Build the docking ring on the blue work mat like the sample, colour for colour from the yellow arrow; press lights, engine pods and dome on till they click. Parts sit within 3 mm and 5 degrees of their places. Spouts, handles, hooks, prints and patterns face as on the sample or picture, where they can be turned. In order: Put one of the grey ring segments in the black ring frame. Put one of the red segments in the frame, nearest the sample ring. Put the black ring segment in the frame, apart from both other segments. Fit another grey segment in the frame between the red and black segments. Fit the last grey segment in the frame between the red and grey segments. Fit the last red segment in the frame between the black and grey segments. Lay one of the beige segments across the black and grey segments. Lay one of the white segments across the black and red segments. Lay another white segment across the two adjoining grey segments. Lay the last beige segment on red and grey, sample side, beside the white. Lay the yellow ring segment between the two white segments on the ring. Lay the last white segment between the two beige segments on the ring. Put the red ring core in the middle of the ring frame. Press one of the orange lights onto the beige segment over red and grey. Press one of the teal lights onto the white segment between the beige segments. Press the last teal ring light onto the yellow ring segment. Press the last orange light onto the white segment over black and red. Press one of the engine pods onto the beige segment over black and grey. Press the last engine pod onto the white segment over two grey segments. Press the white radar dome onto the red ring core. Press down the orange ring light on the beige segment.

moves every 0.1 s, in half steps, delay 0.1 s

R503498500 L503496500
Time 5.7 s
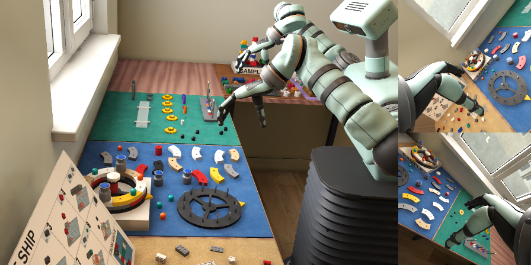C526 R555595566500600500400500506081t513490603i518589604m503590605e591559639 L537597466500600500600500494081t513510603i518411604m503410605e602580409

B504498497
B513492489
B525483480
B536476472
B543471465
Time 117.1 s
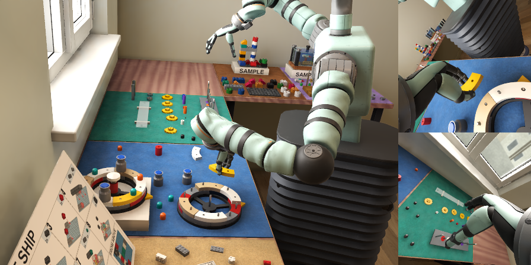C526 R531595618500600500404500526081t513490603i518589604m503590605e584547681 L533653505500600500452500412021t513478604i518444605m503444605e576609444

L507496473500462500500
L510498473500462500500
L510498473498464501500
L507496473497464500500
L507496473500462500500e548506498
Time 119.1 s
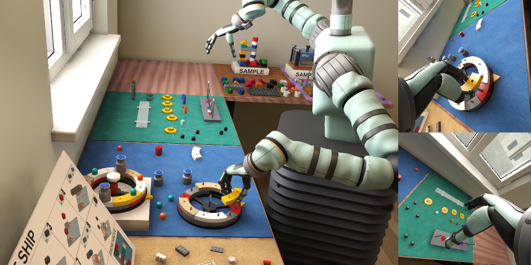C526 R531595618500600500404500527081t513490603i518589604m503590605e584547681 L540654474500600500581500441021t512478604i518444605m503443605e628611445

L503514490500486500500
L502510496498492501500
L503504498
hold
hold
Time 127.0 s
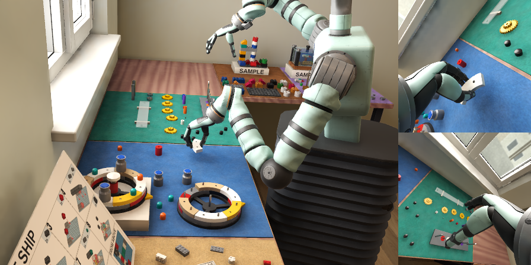C526 R531595619500600500404500526081t513490603i518589604m503590605e585547681 L513656551500600500600500501020t513478604i517445605m503446605e571647494

L492488397500524500500
L493494394499526498500
L493498394499526498500
L493498394500526500500
L493496394500526500500
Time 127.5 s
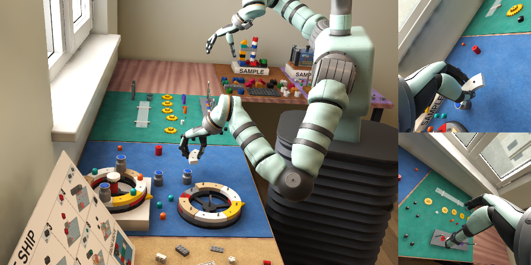C526 R531595618500600500404500526081t513490603i518589604m503590605e585547681 L511654523501600500597499477020t513478604i518445605m503446605e578635464

L494496396500526500500
L493498399498524501500
L492500407498522501500e535466467
L495508435500516500500
L499516461500510500500
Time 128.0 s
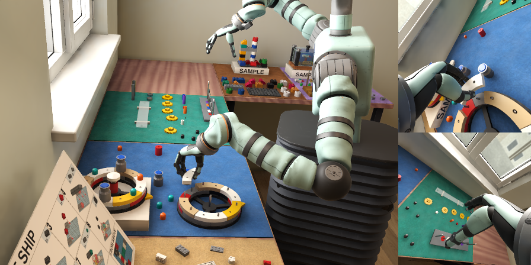C526 R531595618500600500404500526081t513490603i518589604m503590605e584547681 L508654495500600500589500455020t513478604i518445605m503446605e591621447

L500512483
L502502496
L503498500498500501500
hold
hold
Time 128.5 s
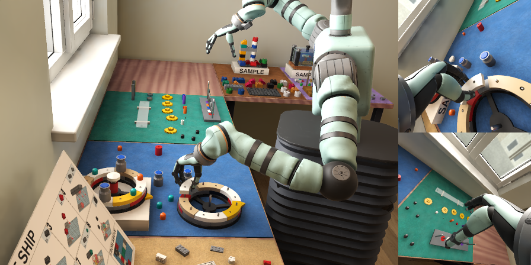C526 R531595618500600500404500527081t513490603i518589604m503590605e584547681 L508657489500600500587500451020t513478604i518445605m503446605e593620446

L502496503
hold
hold
hold
L503496500503504500500
L504498502503508500500
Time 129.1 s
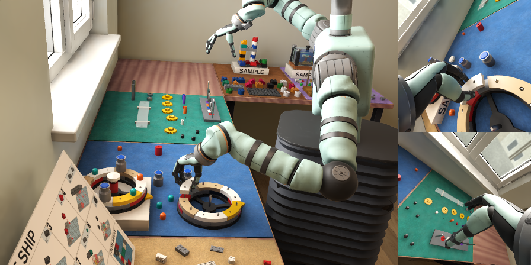C526 R531595618500600500404500527081t513490603i518589604m503590605e584547681 L508657489500600500587500451020t513478604i518445605m503446605e593620446

L504500502
L501502502
L501502502
L503502500
L503504500
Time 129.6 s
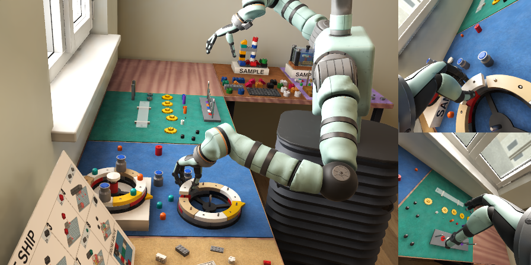C526 R531595618500600500404500527081t513490603i518589604m503590605e584547681 L508658490500600501585500447020t513478604i518445605m503446605e593621446

L503504500
hold
hold
L501496502
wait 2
L503500500503502500500
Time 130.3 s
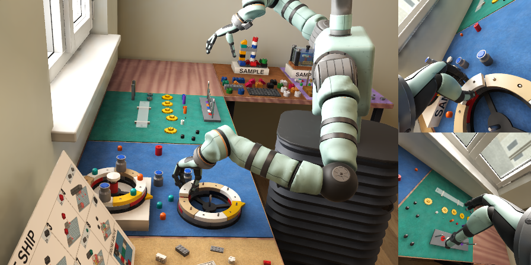C526 R531595618500600500404500527081t513490603i518589604m503590605e584547681 L508659489500600501585500448020t513478604i518445605m503446605e593621447

L503504500
L503506500
L501504502
L501504502
L503504500
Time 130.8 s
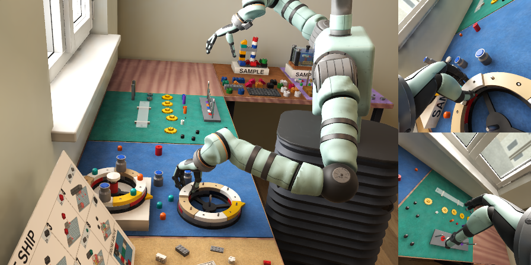C526 R531595618500600500404500527081t513490603i518589604m503590605e584547681 L508661490500600502585501447020t513478604i518445605m503446605e594622447

L503502500
hold
hold
L501498502500498500500
L500500500t501488497i499507498m501504499
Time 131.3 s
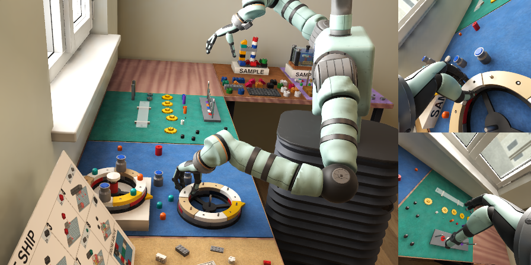C526 R531595618500600500404500527081t513490603i518589604m503590605e584547681 L508662489500600502585501447020t513478604i518446605m503446605e594623447

L502500499500498500500t500496499i500502499m500501499
L503500500t500501500i500499500m500499500
Lt500501500i500499500
Lt500502500i500498500m500498500
Lt500502500i500498500m500497500
L501494502t500505500i500495500m500493500
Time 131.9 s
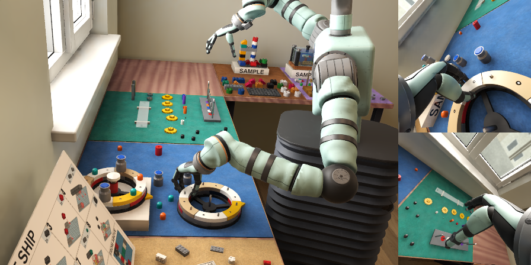C526 R531595618500600500404500527081t513490603i518589604m503590605e584547681 L508663489500600502585501448024t513480605i518444605m503444606e594623448

L499476506500502500500i500494500m500493500
L496460515500504500500
L486462542500512500500t500501500e460492502
L476472569500522500500e436504517
L468484585498526501500
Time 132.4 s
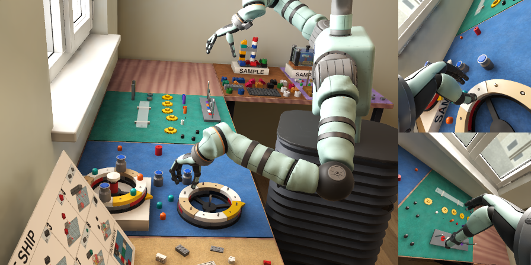C526 R531595618500600500404500527081t513490603i518589604m503590605e584547681 L506657494500600502583501444036t513485605i518437605m503436606e589621447

L465494592498528501500
L465496592500530500500
L466496593500530500500
L466496593501528502500e425518564
L466496593501528502500e430516570
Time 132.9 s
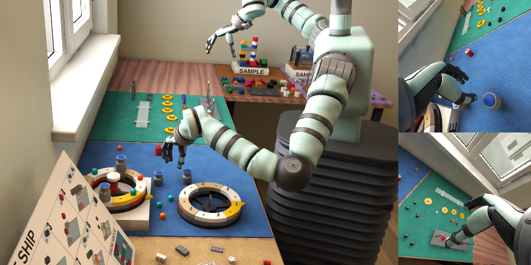C526 R531595618500600500404500527081t513490603i518589604m503590605e584547681 L496655519501600501565500424036t513485605i518437605m503436606e567623457

L466496593500528500500e430508573
L465496592498528501500e432504576
L467498588500528503500
L470500581501526502500
L481508558501518502500
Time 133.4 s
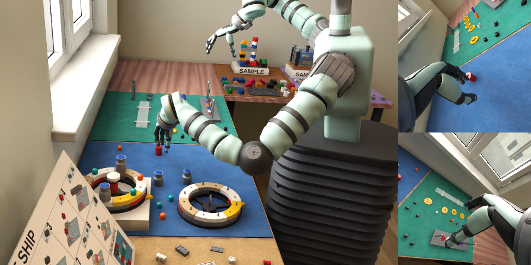C526 R531595618500600500404500527081t513490603i518589604m503590605e584547681 L486656544501600500542499409036t513485605i518437605m503436606e549625477

L489514533501510502500
L496508515
L501502504
hold
hold
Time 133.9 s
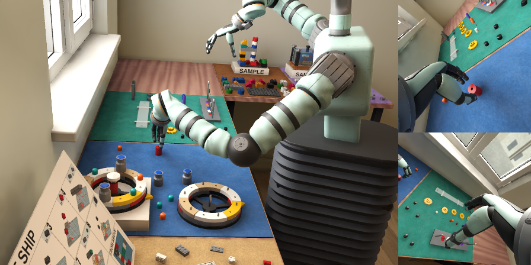C526 R531595618500600500404500526081t513490603i518589604m503590605e585547681 L482659553501600500533500406036t513485605i518437605m503436606e544625486

hold
L503510500
L503524500498500501500t500496500i500503500m500503500
L503526500t500494500i500505500m500506500
L502522499
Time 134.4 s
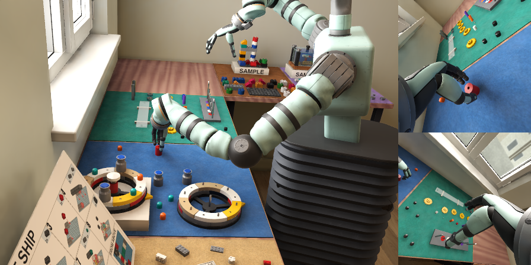C526 R531595618500600500404500527081t513490603i518589604m503590605e585547681 L482662553500600500533500406033t513483605i518438605m503438606e545626487

L502512499t500495500i500505500m500506500
Lt500495500i500505500m500506500
Li500505500m500506500
L503496500t500496500i500505500m500506500
Lt500499500i500501500m500502500
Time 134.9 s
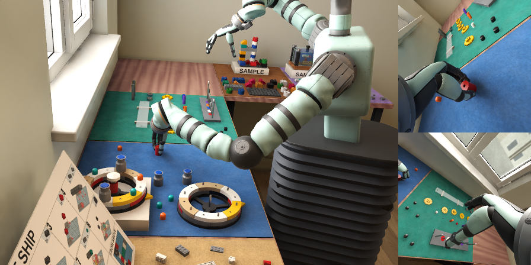C526 R531595618500600500404500527081t513490603i518589604m503590605e585547681 L482665553500600500533500406019t513477605i518445605m503447606e546628487

Lt500494498i500503499m500502499
L502494499t501488496i499506498m501503498
L503476498t501485495i499508497m501504497
L505456494t501486496
L512446482i500509497m500505498
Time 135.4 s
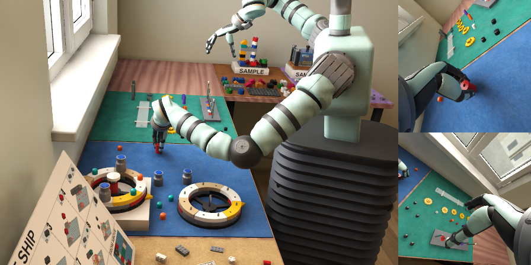C526 R531595618500600500404500527081t513490603i518589604m503590605e585547681 L483662553500600500533500406016t513475604i518446605m504447605e546627486

L523444466
L535454445
L542470428e536492437
L547484419
L551492414
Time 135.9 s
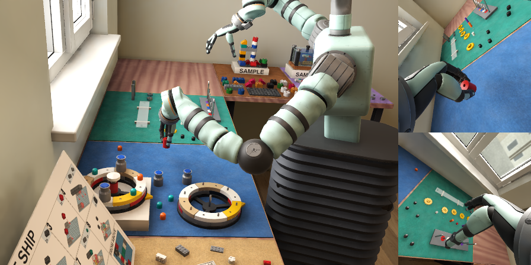C526 R531595618500600500404500526081t513490603i518589604m503590605e585547681 L490651539499600500533500406016t513475604i518446605m503447605e550623473

L553496412
L553498412
L553498412e568486441
L553496412e571486448
L551496411
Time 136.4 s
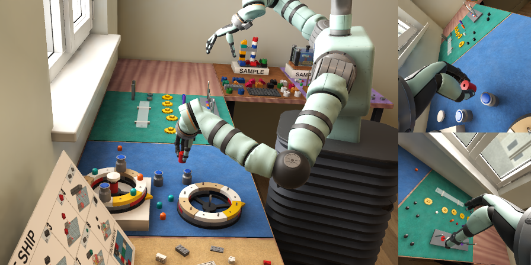C526 R531595618500600500404500526081t513490603i518589604m503590605e585547681 L504650515500600500533500406016t513475604i518446605m503447605e568619454

L551496411
L553496412
L553496412e573482472
L551498416
L545502426
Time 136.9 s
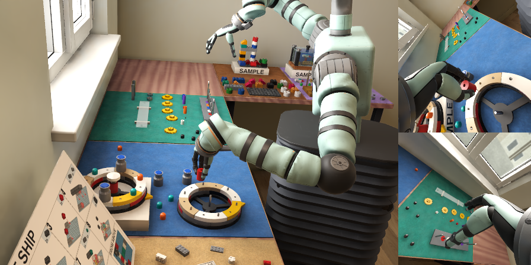C526 R531595618500600500404500526081t513490603i518589604m503590605e585547681 L518650491500600500533500406016t513475604i518446605m503447605e589613443

L533508447
L519514469
L509510486
L505504494
hold
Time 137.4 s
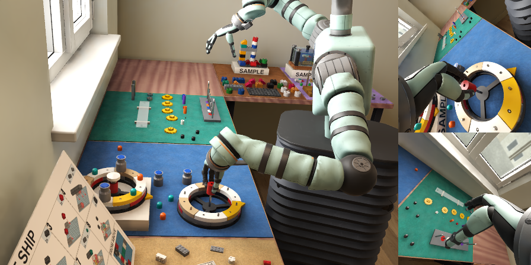C526 R531595618500600500404500527081t513490603i518589604m503590605e584547681 L524653480500600500533500406016t513475604i518446605m503447605e600612441

hold
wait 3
L501498502502500499500
L503500500504500499500
L503502500
L503504500502500499500
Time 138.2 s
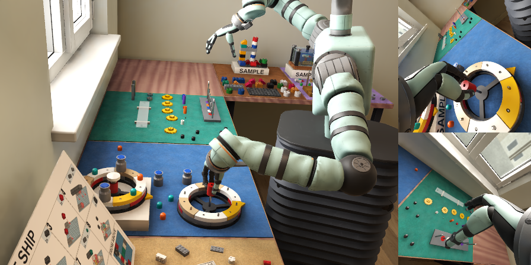C526 R531595618500600500404500527081t513490603i518589604m503590605e584547681 L524653480501600501533501406016t513475604i518446605m503447605e600613441

L501504502
L501504502
L503502500
hold
hold
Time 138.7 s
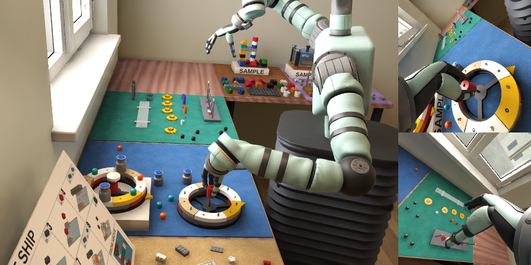C526 R531595618500600500404500527081t513490603i518589604m503590605e584547681 L524655480501600502533502406016t513475604i518446605m503447605e600614442

L503508500
L503518500
L503522500
L503522500
L503520500
